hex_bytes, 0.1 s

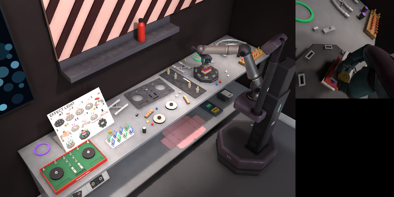R 494 1449 2070, 0 100 0, 73 0 68, 15, tips 13 31 124, 23 59 124, 6 63 125, -10 40 60, -21 41 54. Base. Camera 1588, -1 67 75, 100 1 0

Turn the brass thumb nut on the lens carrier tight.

8068057FE800803930FF980080080080080080080080080080180D7E07FA8117F1800800800
